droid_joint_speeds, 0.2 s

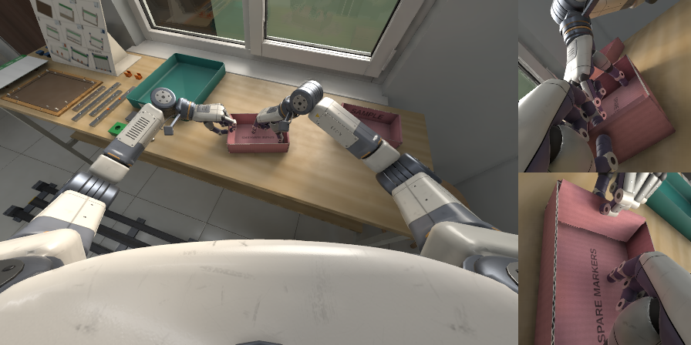R joints 51 26 -55 93 -118 68 168, 563 -26 13, 1 1 -100, 46 89 1, 70, tips 17 -13 122, 15 101 125, 6 44 74, -10 40 66, -22 39 60. L joints 43 35 -41 78 113 -70 -73, 559 105 35, 1 -50 -87, -1 87 -50, 0, tips 18 -39 103, 18 -59 109, 6 -45 63, -10 -42 56, -22 -42 51. Torso joints 553. Base. Head 0 60. Camera 113 0 517, 50 0 -87, 0 -100 0

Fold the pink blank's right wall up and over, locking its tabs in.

[0.00, 0.00, 0.00, 0.00, 0.00, 0.00, 0.00, 0.43, 0.000, 0.000, 0.000, 0.000, 0.000, 0.000, 0.000, 0.000, 0.000, 0.000, 0.000, 0.000, 0.000, 0.000, 0.000, -0.01, -0.02, -0.01, -0.02, -0.01, 0.01, -0.02, 1.00, 0.001, 0.003, 0.006, 0.000, -0.005, 0.000, 0.000, 0.000, 0.000, 0.001, -0.005, -0.005, 0.000, 0.000, 0.000, 0.000, 0.000, 0.000, 0.00, 0.00, 0.00]
